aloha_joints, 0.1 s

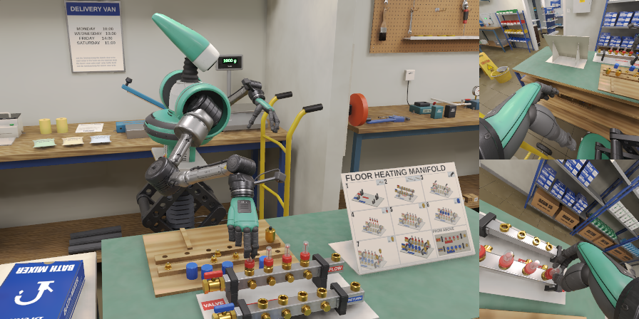R joints -43 31 84 101 28 -87 46, 17 -765 149, 0 0 -100, -24 -97 0, 6, tips 13 37 124, 24 59 125, 6 57 125, -10 40 59, -21 39 54. L joints 45 45 -33 129 89 -76 27, 336 22 263, -38 -38 -84, -66 75 -3, 96, tips 15 12 123, 21 -106 124, 4 -106 125, -13 -107 122, -28 -104 102. Torso joints 296. Base. Camera -313 -1709 724, 29 90 -31, 95 -30 1
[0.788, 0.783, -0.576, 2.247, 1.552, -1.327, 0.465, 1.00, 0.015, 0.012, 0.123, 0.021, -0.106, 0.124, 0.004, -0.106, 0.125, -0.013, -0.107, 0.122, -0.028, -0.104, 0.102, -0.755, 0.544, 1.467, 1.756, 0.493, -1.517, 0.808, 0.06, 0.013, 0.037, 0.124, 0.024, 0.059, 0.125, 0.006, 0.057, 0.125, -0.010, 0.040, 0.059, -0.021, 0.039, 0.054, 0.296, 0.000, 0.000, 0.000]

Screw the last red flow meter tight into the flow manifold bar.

[0.787, 0.782, -0.577, 2.246, 1.550, -1.326, 0.465, 1.00, 0.015, 0.012, 0.123, 0.021, -0.106, 0.124, 0.004, -0.106, 0.125, -0.013, -0.107, 0.122, -0.028, -0.104, 0.102, -0.660, 0.678, 1.373, 1.654, 0.276, -1.800, 1.235, 0.00, 0.017, 0.048, 0.120, 0.022, 0.053, 0.123, 0.006, 0.053, 0.123, -0.010, 0.041, 0.058, -0.021, 0.040, 0.052, 0.296, 0.000, 0.000, 0.000]
